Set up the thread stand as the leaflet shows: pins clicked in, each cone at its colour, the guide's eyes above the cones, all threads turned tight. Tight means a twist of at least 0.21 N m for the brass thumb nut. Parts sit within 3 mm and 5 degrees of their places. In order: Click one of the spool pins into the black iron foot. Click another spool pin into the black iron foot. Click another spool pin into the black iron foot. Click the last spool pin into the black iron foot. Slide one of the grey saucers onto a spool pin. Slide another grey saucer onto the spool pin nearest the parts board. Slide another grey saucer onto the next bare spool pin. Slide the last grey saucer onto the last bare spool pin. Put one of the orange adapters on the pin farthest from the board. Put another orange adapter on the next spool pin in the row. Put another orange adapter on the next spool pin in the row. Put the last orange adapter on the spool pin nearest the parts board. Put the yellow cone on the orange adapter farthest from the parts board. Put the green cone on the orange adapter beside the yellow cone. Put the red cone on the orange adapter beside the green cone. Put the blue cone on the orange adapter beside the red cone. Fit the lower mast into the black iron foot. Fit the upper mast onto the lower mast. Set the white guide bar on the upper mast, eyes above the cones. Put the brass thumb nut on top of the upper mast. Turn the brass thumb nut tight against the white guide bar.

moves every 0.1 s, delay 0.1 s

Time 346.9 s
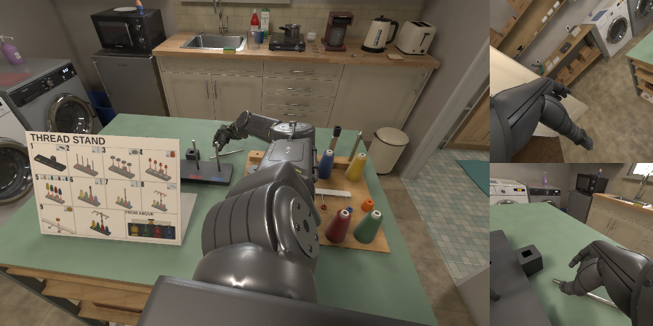C542 R469641428453586480462500593016t512520605i513561605m505536562r492534555l482533550e525578350 L397536204500600500599500484081t513510603i518411604m503410605r489410602l476412586e456498133 E420542

Rt500503499i500495499
Rt500499500i500499500
Rt500501500i500498500
Rt501505499i501494499m500500499r500500499l500500499
R501500498t500501500i500499500m500501500r499500500l501500500
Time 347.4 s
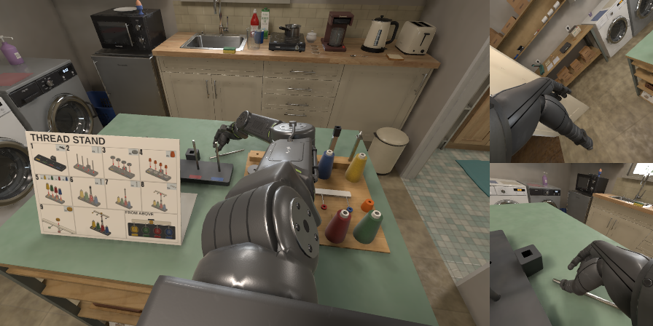C542 R469641428453586480462500593011t512523604i513556605m505536562r492534555l482533550e525578350 L397536204500600500599500484081t513510603i518411604m503410605r489410602l476412586e456498133 E420542

R501502498l501500500
R500503498m500500501r500500501l500500501
R500503499
R500502499
R501502498
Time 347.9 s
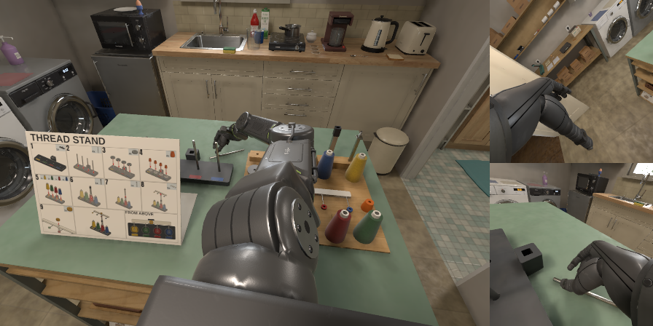C542 R469643427453586481462500593010t513523604i513556605m505537563r492534556l482533550e525579350 L397536204500600500599500484081t513510603i518411604m503410605r489410602l476412586e456498133 E420542

R501502498
R501503498
R500503498
R500503498
R500503499
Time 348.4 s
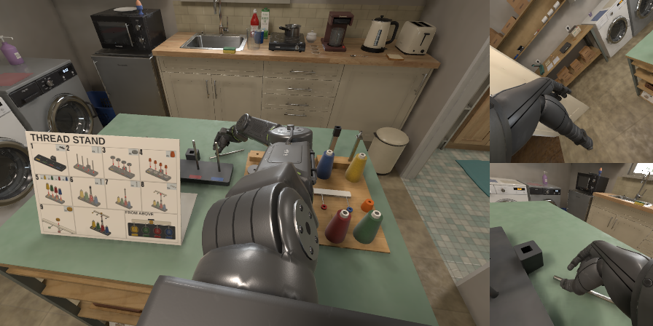C542 R469644427452586480462500593010t513523604i513556605m505537563r492534556l482533551e524580350 L397536204500600500599500484081t513510603i518411604m503410605r489410602l476412586e456498133 E420542

R501504499
R501504499
R501505498
R501505498
R501505499
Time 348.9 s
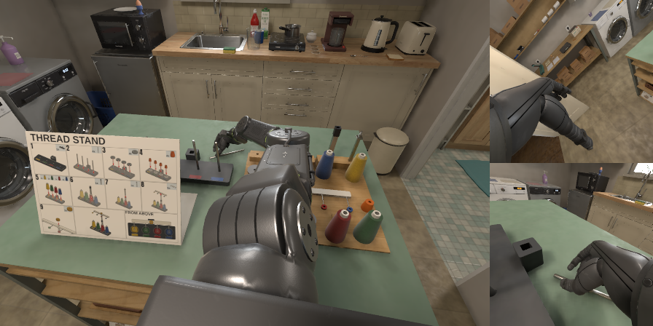C542 R469646427452586480462500593010t513523604i513556605m505537563r492534556l482533551e523582350 L397536204500600500599500484081t513510603i518411604m503410605r489410602l476412586e456498133 E420542

R501504499
R500504499
R501505499
R501505499
R501505499
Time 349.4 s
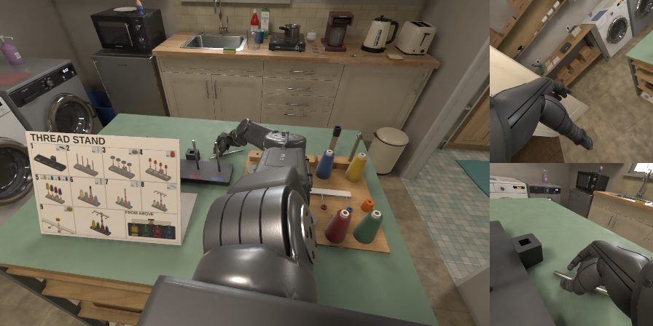C542 R469649427453586480462500593010t513523604i513556605m505537563r492534556l482533551e521584349 L397536204500600500599500484081t513510603i518411604m503410605r489410602l476412586e456498133 E420542

R501504498
R501503498
hold
hold
hold
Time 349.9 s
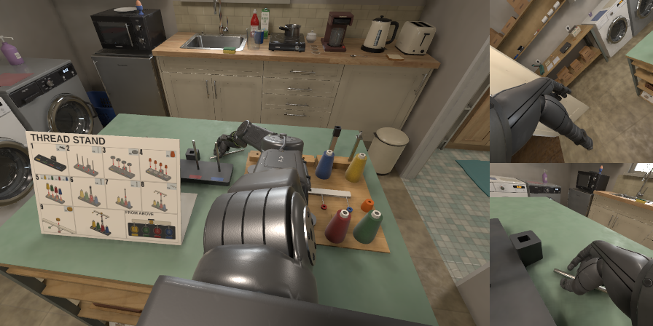C542 R469651427453586481462500593009t513524604i513556605m505537563r492534556l482533551e519586349 L397536204500600500599500484081t513510603i518411604m503410605r489410602l476412586e456498134 E420542

Rt499499500
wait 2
Rt499503500i500496500
Rt499504500i500495500
hold
Rt499504500i500494500
Rt499504500i500494500
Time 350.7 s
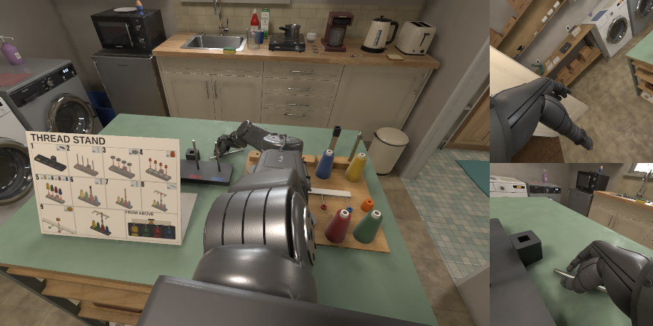C542 R469651427453586481462500593005t513526604i513552606m505537563r492534556l482533551e519586349 L397536205500600500599500484081t513510603i518411604m503410605r489410602l476412586e456498134 E420542

Ri501494500
Rt500504500i501492499
Rt500505500
Ri500498500
Rt500504498i501495498m500500499r500500499l500500499
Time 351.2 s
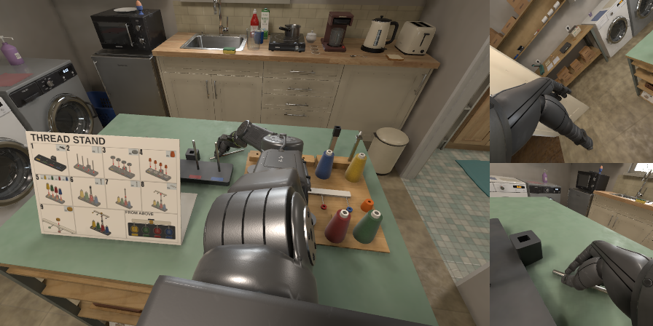C542 R469650427453586480462500593000t513530605i514546606m505537563r492534556l482533551e519586349 L397536205500600500599500484081t513510603i518411604m503410605r489410602l476412586e456498134 E420542

Rt500507497i502491496m500500497r500500497l500500498
Rl501500498
R500500499t499508497i501491497m500500497l501500498
Ri501492498m500500497r500500498l501500498
Rt500508498r500500498l500500498
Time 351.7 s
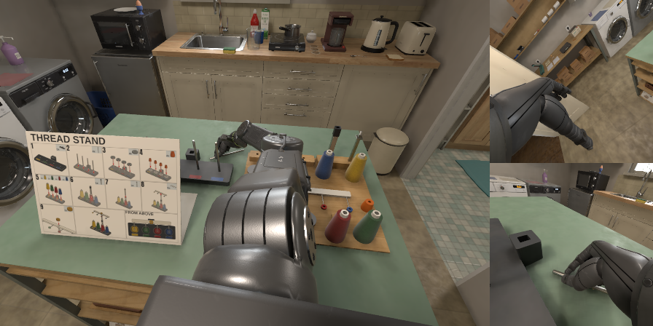C542 R469651427453586480462500593000t513531604i514544605m505537559r492534553l483533548e519586349 L397536205500600500599500484081t513510603i518411604m503410605r489410602l476412586e456498134 E420542

hold
Rm500500497r500500498l500500498
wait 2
Rm500501499r500501498l500501499
R500498499
R500495499
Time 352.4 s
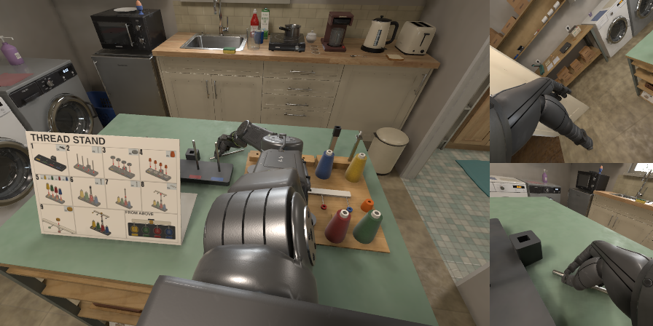C542 R469650427453586481462500593000t513531605i514544606m505537555r492534550l482533545e519586349 L397536205500600500599500484081t513510603i518411604m503410605r489410602l476412586e456498134 E420542

R500492499
R501490499i500494498r499501500l500501499
R501488498i500496498e508489503
R501487498t500506499i501494498e508490503
R501487498t500507498i501493497e507489503
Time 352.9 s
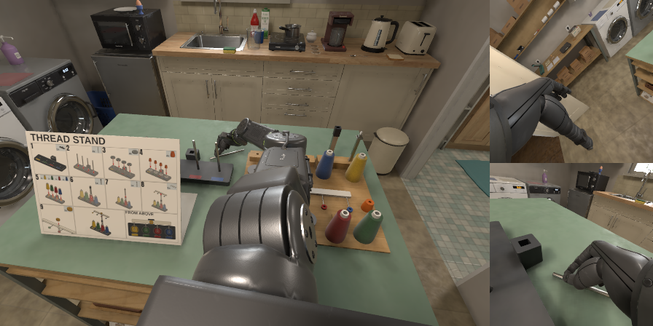C542 R469648427452586481463500593000t513533604i514541605m505538554r491535549l482535544e522583349 L397536204500600500599500484081t513510603i518411604m503410605r489410602l476412586e456498133 E420542

R501488498t501507498e507491502
R500487499e505491502
R500488499e505491502
R500488499t501506498i501494498r500500499
R501490498t501504499i501496499m500500501r500500501l500499501
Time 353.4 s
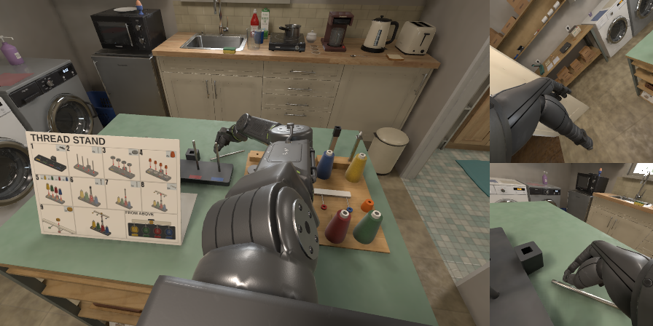C542 R469643427453586481462500593000t512533604i514541605m505538554r491536549l482535544e525579350 L397537204500600500599500484081t513510603i518411604m503410605r489410602l476412586e456498133 E420542

R501492498t501503499m500499502
Rr500499502l501499502
R501497499
Ri500497499m500500501
hold
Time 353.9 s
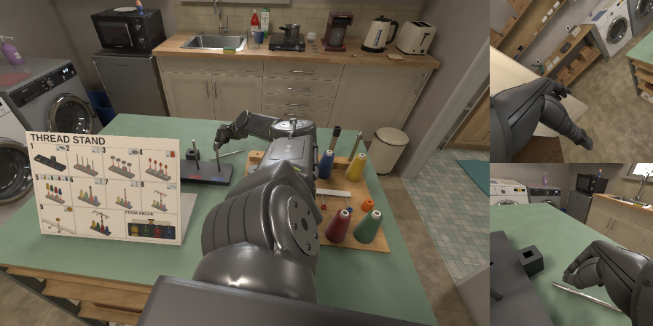C542 R469641427453586481462500593000t512532604i515541605m505537556r491535550l482534546e526577351 L397536204500600500599500484081t513510603i518411604m503410605r489410602l476412586e456498133 E420542

hold
Rt500501499i500501500
Rt500490502i499515503m500500501r500500501
Rt500474502i498533502m500500503r500500502l500500501
Rt500461499i499543499m500500505r500500503l500500502
Rt501468497i500531497l500500503
Rt500480497i500517497m500500502
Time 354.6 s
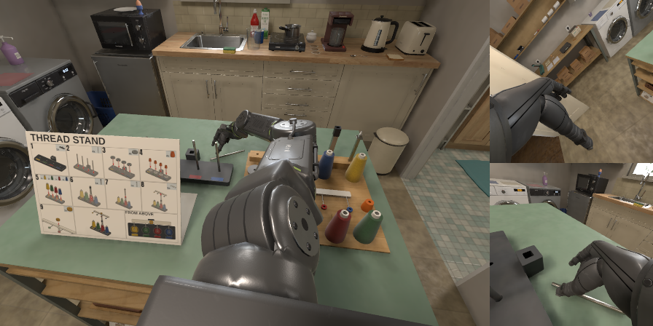C542 R469640427453586480462500593039t512503606i513574608m505537561r491534553l482534547e526577351 L397536204500600500599500484081t513510603i518411604m503410605r489410602l476412586e456498133 E420542

Rt500491498i500511497m500500501r500500502
Rl500500501
hold
Rt500503501i500494501r500499501l500499501
R502499499501500499500t500508501i500488497
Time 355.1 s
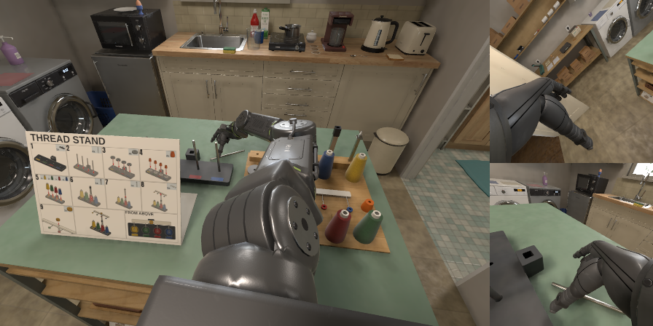C542 R469640427453586480462500593060t513489603i513589604m505537562r491534555l482533549e526577351 L397536204500600500599500484081t513510603i518411604m503410605r489410602l476412586e456498133 E420542

R503500499501500498500t500511497i500489495
R505500500502499496500t500512492i500490488
R507501500502498494500t500511487i500490489
R509501500503498493500t500510489i500490493
R509502500503498493500t501511493i501490497
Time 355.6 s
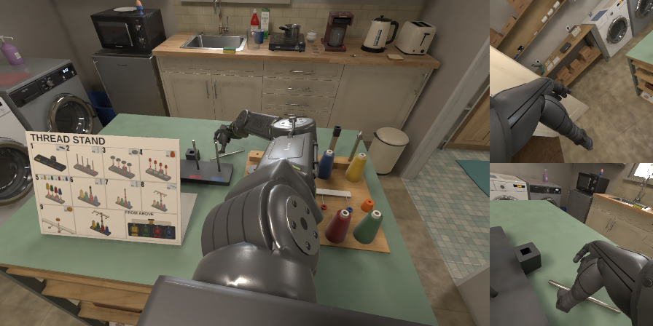C542 R470641428457588482461500592033t513507595i513568593m505537562r491534556l482533550e526576351 L397536204500600500599500484081t513510603i518411604m503410605r489410602l476412586e456498133 E420542

R509502501504499493500t501511497i501490499
R509502501504498492500t501511499i500495500
R509502501504498492500t501509500i501495500
R509501501503498492500t500501501i500499500
R509502501503498492500t500497500i501496499m500500498r500500498l501500499
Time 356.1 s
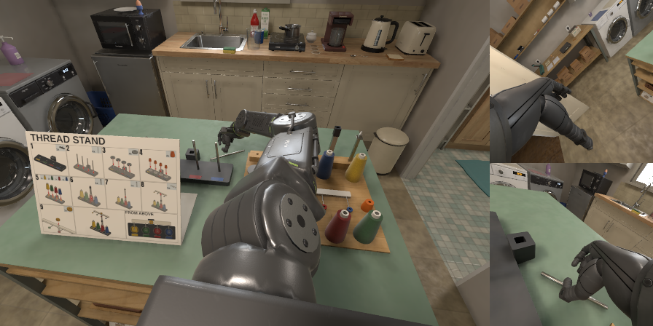C542 R474643429468593486459500591012t514522591i514558592m505537562r491534556l482533550e527573352 L397536204500600500599500484081t513510603i518411604m503410605r489410602l476412586e456498133 E420542

R509502501503499492500t500497500i500498500m500500501r500501500l501500500
R509502500504498492500t500503499m500500501r500500501
R509502500504498493500m500500501r500500501
R509502500504498493500t500501500i500499500
R508502500503499494500t500502499i500496499m500500499r500500499l500500499e500499501
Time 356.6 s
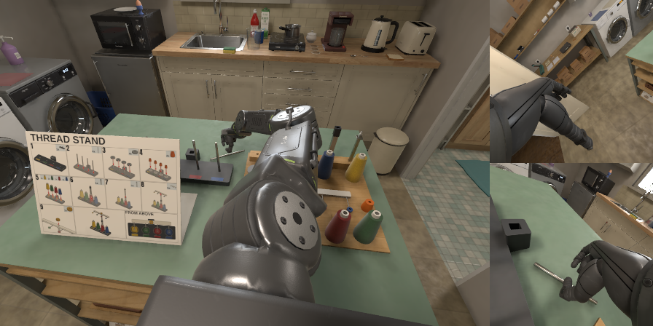C542 R478644430478597490456500590011t514522590i514556592m505537563r492534556l482533550e526570352 L397536204500600500599500484081t513510603i518411604m503410605r489410602l476412586e456498133 E420542

R506502500502499495500t500502500i500499500m499500500l500501500e499503501
R505503500i500498499m500500499e499505499
R503504500501500498500i500501501m500500501l500500501e499506498
R502504499r500500501e499507499
R501504499
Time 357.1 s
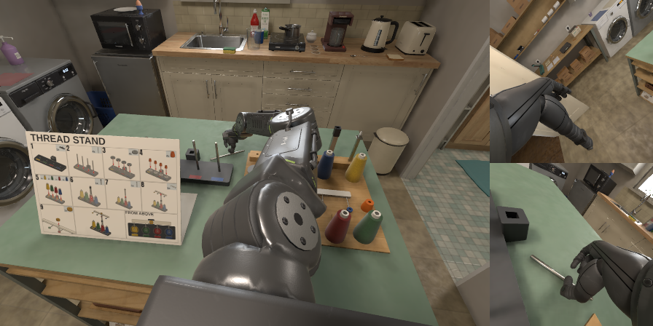C542 R480646430484598492455500590008t514524590i515554591m505536562r492534555l482533550e526571352 L397536204500600500599500484081t513510603i518411604m503410605r489410602l476412586e456498133 E420542

R501504498i500501500
R501503498
hold
R501500499
hold
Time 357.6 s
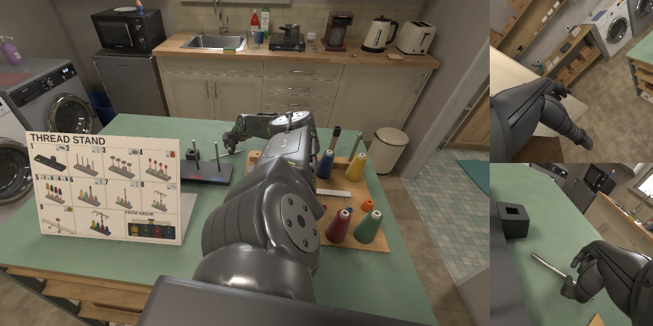C542 R480648430484599493455500590008t514524590i515555592m505536563r492534556l482533551e526573352 L397536204500600500599500484081t513510603i518411604m503410605r489410602l476412586e456498133 E420542

hold
hold
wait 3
R500500499
R500502499
R501506499
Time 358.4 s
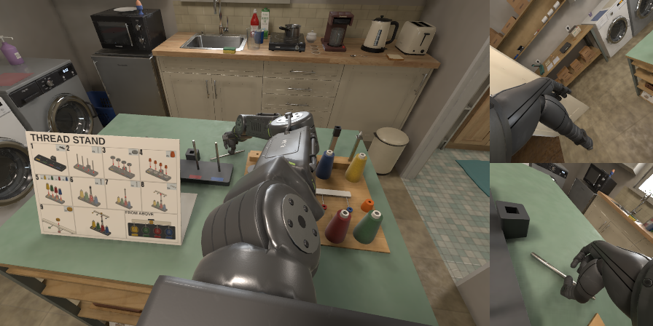C542 R480648430484599492456500590008t514524590i515555592m505536563r492534556l482533551e526573352 L397536204500600500599500484081t513510603i518411604m503410605r489410602l476412586e456498133 E420542

R501509498
R501510498
R501510498
R501508499
R501506499
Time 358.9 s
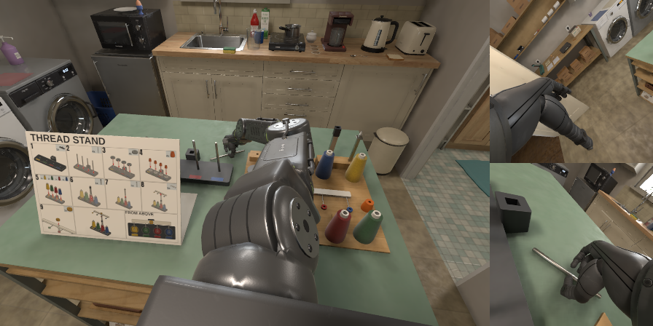C542 R480652430484598492456500590008t514524590i515555592m505536563r492534556l482533551e524577351 L397536204500600500599500484081t513510603i518411604m503410605r489410602l476412586e456498133 E420542

R501504499
R501502499
hold
hold
hold
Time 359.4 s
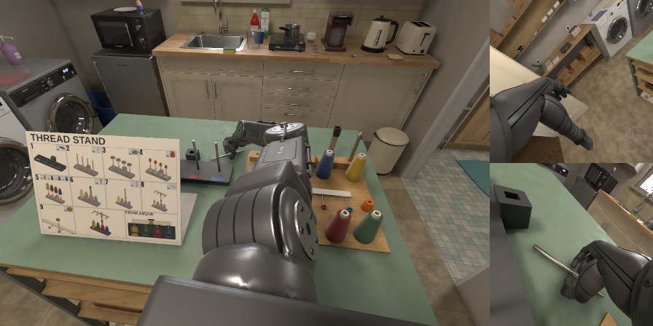C542 R480654430484598492456500590008t514524590i515555592m505536563r492534556l482533551e523579351 L397536204500600500599500484081t513510603i518411604m503410605r489410602l476412586e456498133 E420542

R501500499
hold
hold
R501500498
hold
Rt501499501
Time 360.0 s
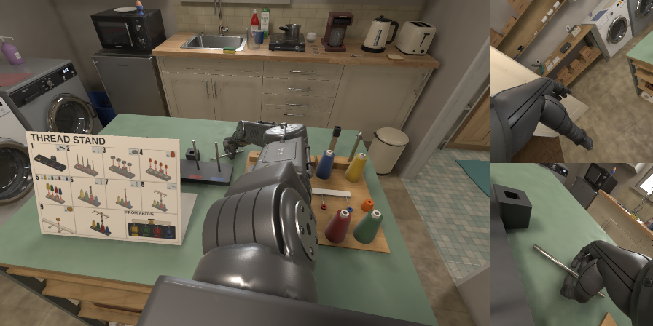C542 R480654431484599493456500590008t514525590i515555592m505536563r492534556l482533551e522580351 L397536204500600500599500484081t513510603i518411604m503410605r489410602l476412586e456498134 E420542

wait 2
Rt500504500i500495500
hold
R500500499i500495500
Ri501495500
Ri501495500
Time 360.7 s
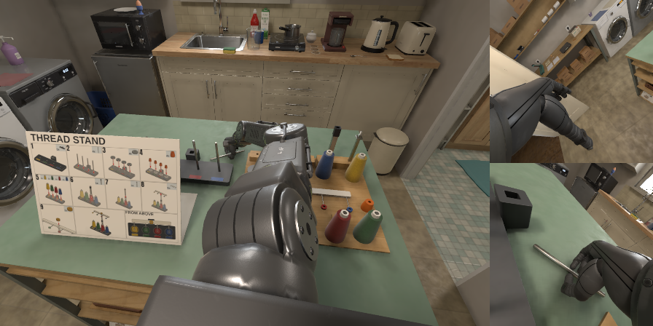C542 R480654431485599493455500590003t515528590i515551591m505536563r492534556l482533551e522580351 L397536205500600500599500484081t513510603i518411604m503410605r489410602l476412586e456498134 E420542

Rt500501500i501495500
Rt500503500i500495500
Rt500499500i500499500m500500499
Rt500502499i500498498m500500498r500500498l500500498
Rt501503498m500500497
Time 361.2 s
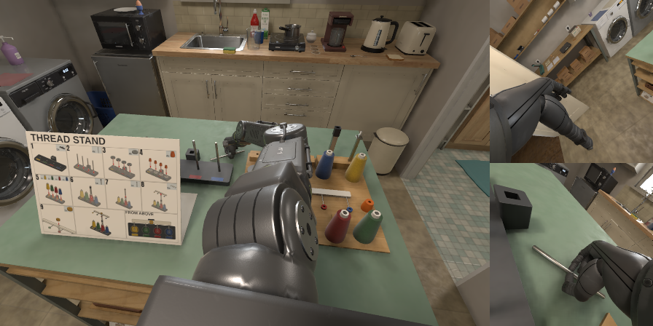C542 R480654431484598493456500590000t514529590i516546592m505536563r492534556l482533551e522580351 L397536205500600500599500484081t513510603i518411604m503410605r489410602l476412586e456498134 E420542

Rt501505498i501496498m500500497r500500497l501500498
Rm500500497l501500498
Rt500503499m500500497r500500498
Rr500500498l500500498
Rm500500497r500500498l500500498
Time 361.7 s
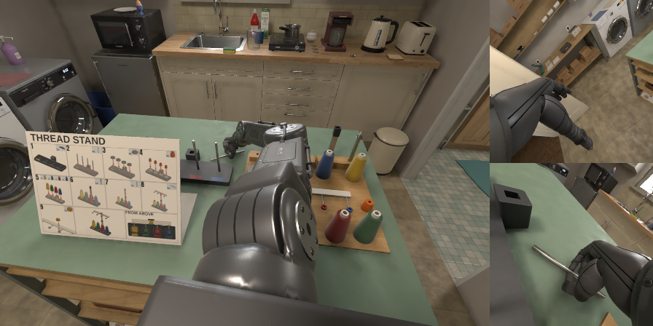C542 R480654430484598492456500590000t515530589i516545591m505537558r492534553l483533548e522580351 L397536204500600500599500484081t513510603i518411604m503410605r489410602l476412586e456498134 E420542

hold
Rm500500498r500501498l500501498
R501497499
R501495499
R501492499
R501490498t500504499m500501499r500501499l500501499
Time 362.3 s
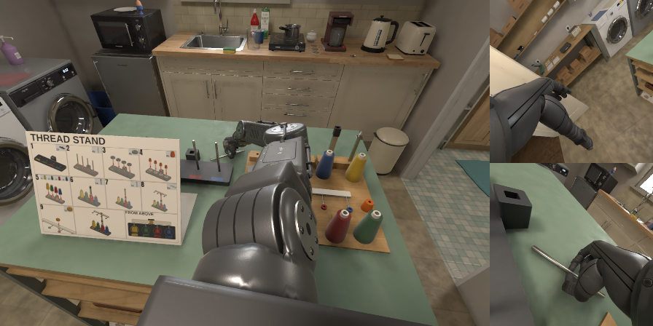C542 R480654430485599492456500590000t515530590i516545591m505537555r492534549l482534545e523579351 L397536204500600500599500484081t513510603i518411604m503410605r489410602l476412586e456498133 E420542

R501488498
R501487498
R500486499
R500487499
R500488499
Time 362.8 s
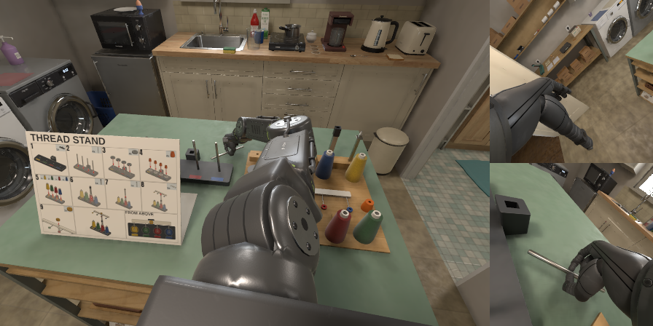C542 R480650430484599493456500590000t514530590i516545591m505538554r492535549l482535544e525575352 L397536204500600500599500484081t513510603i518411604m503410605r489410602l476412586e456498133 E420542

R501490498
hold
hold
hold
hold
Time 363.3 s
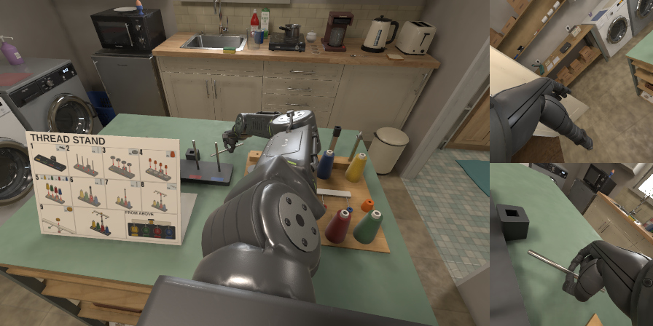C542 R480647430484599492456500590000t514530590i516545591m505538554r492535549l482535544e526572352 L397536204500600500599500484081t513510603i518411604m503410605r489410602l476412586e456498133 E420542

hold
Rt501504499i500496498l501499500
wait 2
Rl501499501
Ri501495498
hold
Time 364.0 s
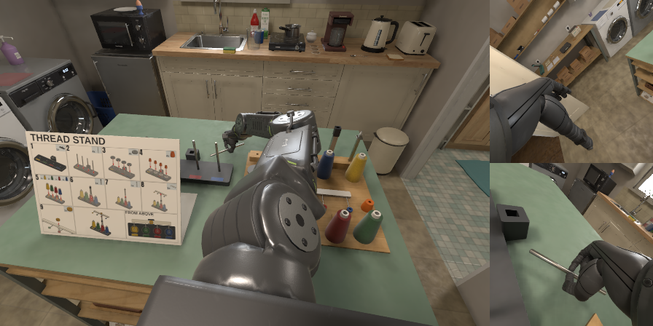C542 R480647430484598492456500590000t514530590i516545592m505538554r492535549l483534544e526572352 L397536204500600500599500484081t513510603i518411604m503410605r489410602l476412586e456498133 E420542

hold
hold
hold
R501496499
R501494499
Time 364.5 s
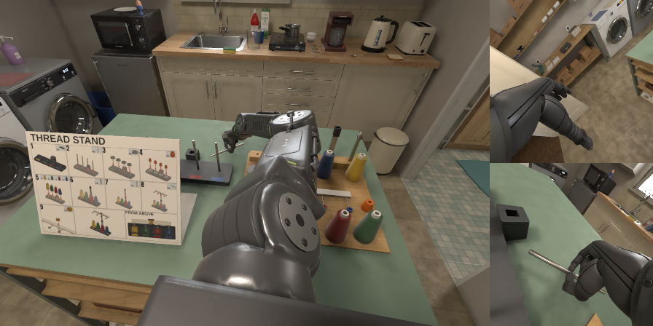C542 R480647430484598492456500590000t514530591i516545592m505538554r492535549l483533545e526572352 L397536204500600500599500484081t513510603i518411604m503410605r489410602l476412586e456498133 E420542

R501488498
R501481498501499499500
R502469497504498496500e517486497
R503459496506497493500e524488492
R505447496510495490500e528495490
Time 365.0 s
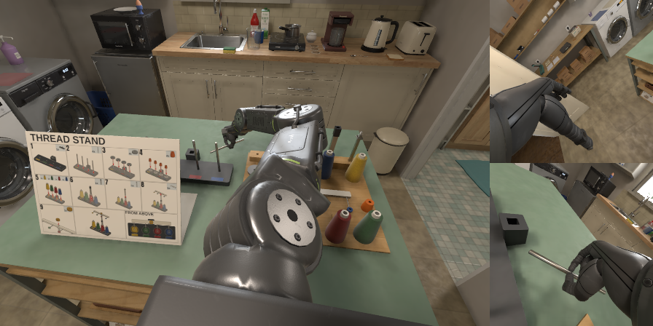C542 R481640430487599494454499589000t514530590i516545592m505538554r492535549l483533545e529569352 L397536204500600500599500484081t513510603i518411604m503410605r489410602l476412586e456498133 E420542

R506438496513495488500e528502487
R508432497515494486500e524509486
R509431497515494485500e517513488
R509431497515494484500e509516491
R508432496515494484500e502517494
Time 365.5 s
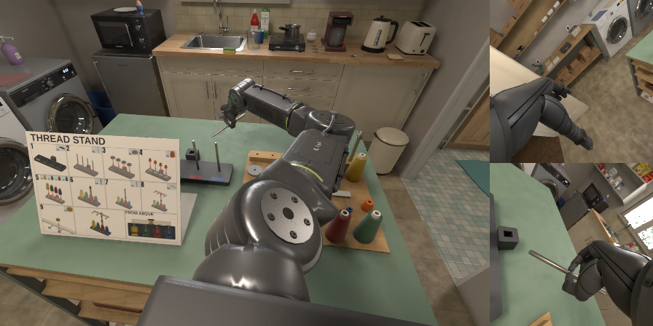C542 R483614430505599513446492584000t515530591i516545592m505538554r492535549l483533545e540570347 L397536204500600500599500484081t513510603i518411604m503410605r489410602l476412586e456498134 E420542

R508433496515494485500e496517497
R508433495515494485500e494511500
R511436495515494484500
R513439494515494484500
R522449493514494484500
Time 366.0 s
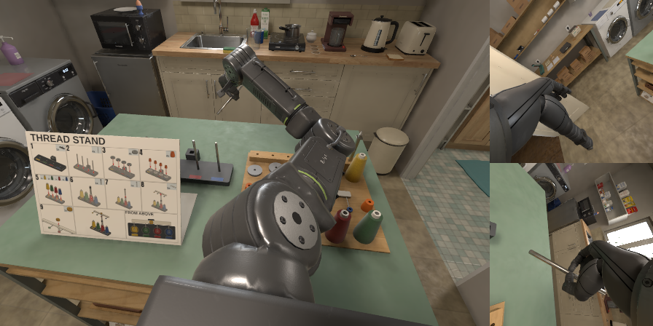C542 R488586429523590536437486576000t515530591i516545592m505538554r492535549l483533545e540575345 L397536204500600500599500484081t513510603i518411604m503410605r489410602l476412586e456498134 E420542

R531461491514494484500e513505490
R542479490515494484500e519518481
R548496490515494485500e525524473
R544516491515494485500e523534467
R535532492514494485500e515543465
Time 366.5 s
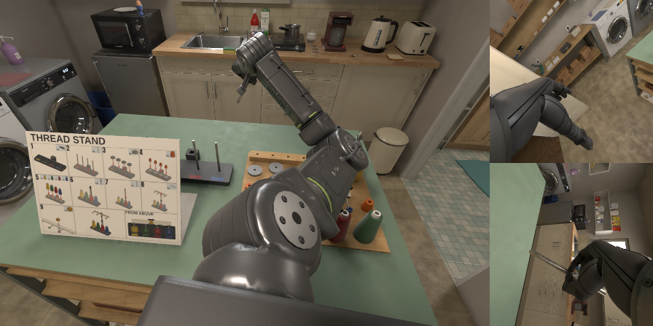C542 R503574427538573557427485567000t515530591i516545592m505538554r492535549l483533545e546578340 L397536204500600500599500484081t513510603i518411604m503410605r489410602l476412586e456498134 E420542

R520548494514493484500e506549464
R509559495514494484500
R502566496515494485500
R500568496515493485500
R500569497514493485500
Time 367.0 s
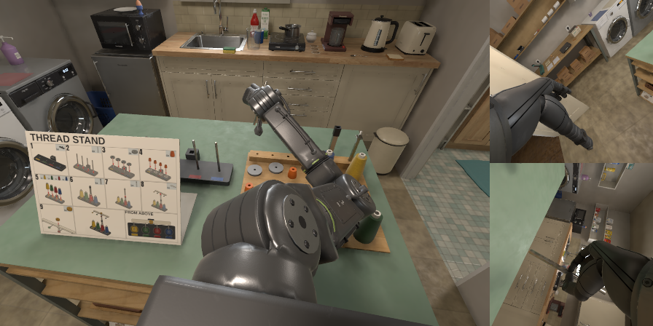C542 R510595426546549574419489557000t515530591i516545592m505538554r492535549l483533545e551596325 L397536205500600500599500484081t513510603i518411604m503410605r489410602l476412586e456498134 E420542

R500567497514493486500
R499561497512494488500
R499552497510495490500
R499537497507496493500
R500523497504498496500
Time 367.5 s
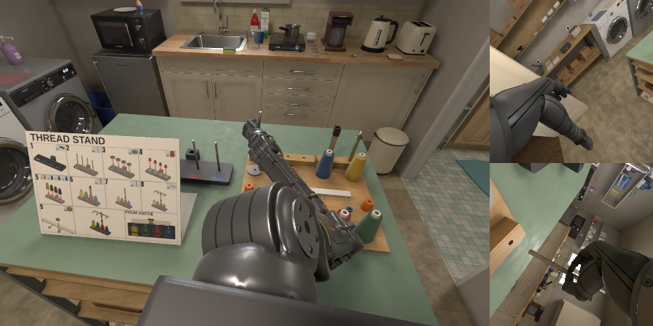C542 R510620426546526585413495549000t515530591i516545592m505538554r492535549l483533545e545611313 L397536205500600500599500484081t513510603i518411604m503410605r489410602l476412586e456498134 E420542

R500510498
R501504499
hold
hold
hold
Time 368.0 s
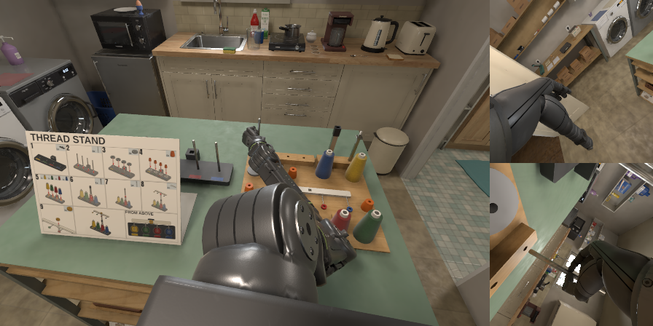C542 R510625426545523586412496547000t515530591i516545592m505538554r492535549l483533545e542614310 L397536205500600500599500484081t513510603i518411604m503410605r489410602l476412586e456498134 E420542

hold
hold
hold
R501500498501500499500
R500502498502500499500
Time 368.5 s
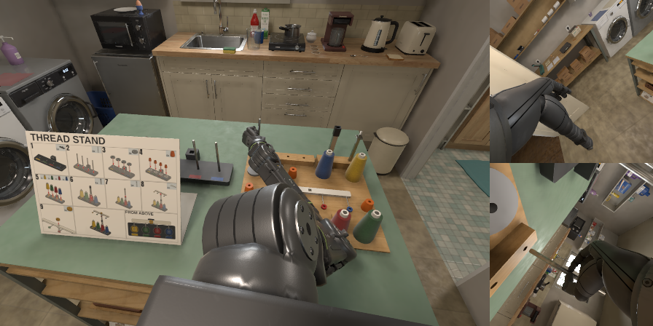C542 R510625426545523586412496547000t515530591i516545592m505538554r492535549l483533545e542614310 L397536205500600500599500484081t513510603i518411604m503410605r489410602l476412586e456498134 E420542

R500504498502500499500
R500505498502500499500
R501505498
R501504499
R501503499
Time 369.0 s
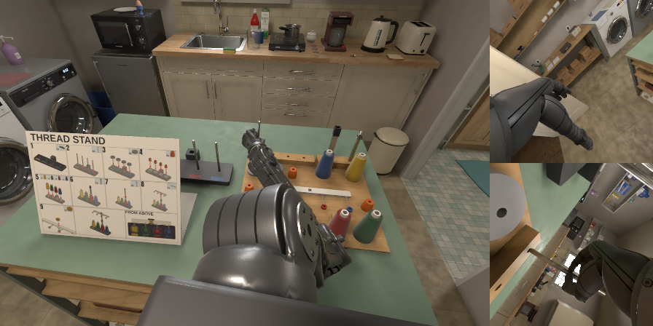C542 R510626425546520587412496547000t515530591i516545592m505538554r492535549l483533545e540616309 L397536205500600500599500484081t513510603i518411604m503410605r489410602l476412586e456498134 E420542

R501502499
hold
hold
R500500499
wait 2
R501499499
hold
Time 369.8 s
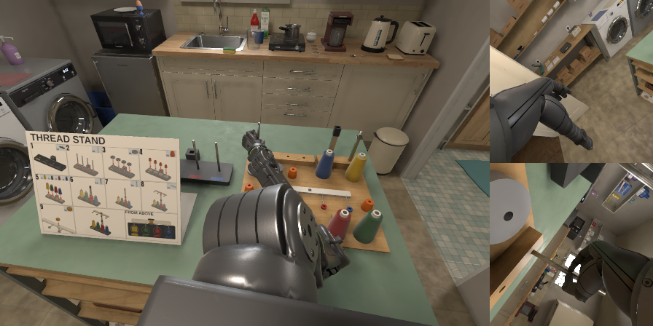C542 R510628426546520587412496547000t515530591i516545592m505538554r492535549l483533545e539617308 L397536205500600500599500484081t513510603i518411604m503410605r489410602l476412586e456498134 E420542

hold
R501500499
R500502499
R500506499
R500509499
R501510499
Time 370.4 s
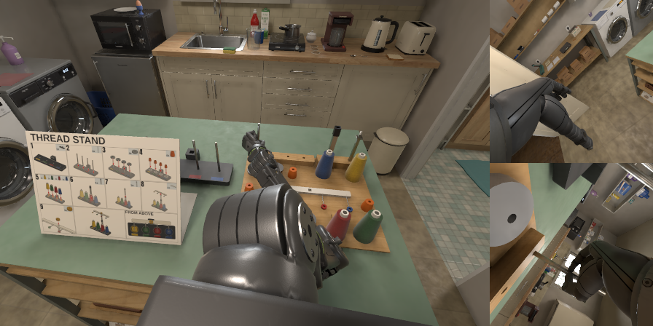C542 R510629426546520587412496547000t515530591i516545592m505538554r492535549l483533545e538617308 L397536205500600500599500484081t513510603i518411604m503410605r489410602l476412586e456498134 E420542

R501509499
R501506499
hold
hold
hold
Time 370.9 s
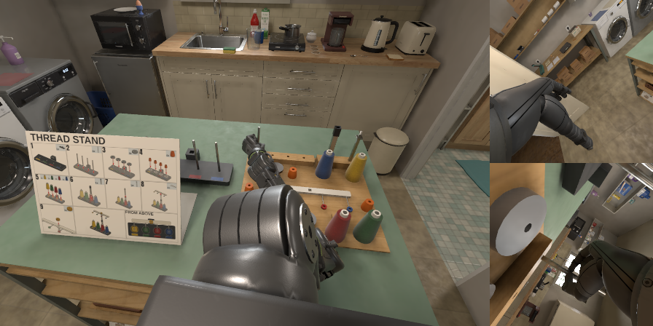C542 R510632425546520587412496547000t515530591i516545592m505538554r492535549l483533545e536619307 L397536205500600500599500484081t513510603i518411604m503410605r489410602l476412586e456498134 E420542

hold
Rt500502499i500498499
Rt499500500i500499500
Rt500499500i500501500
Rt500498500i500502500
Rt501497500i500503500
Rt500494500i499508499m500499503r500500501l500500501
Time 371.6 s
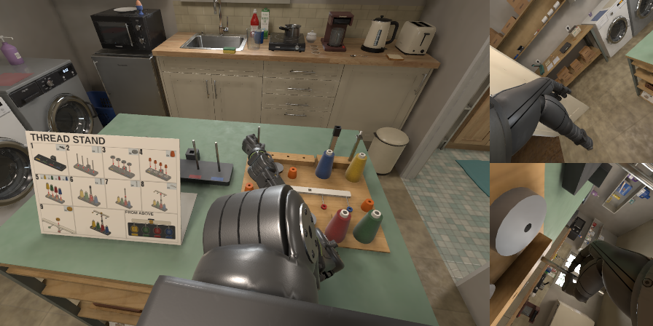C542 R510632426546520587412496547000t515529591i516546592m505538554r492535549l483533545e536619307 L397536205500600500599500484081t513510603i518411604m503410605r489410602l476412586e456498134 E420542

Rt499491500i498511499m500500505r500499504
Rt499494499i499509499m500499506l500500503
Rm500500505r500500503l500500503
Rr500500502l500499502
Rt500501500m500500502l500500501
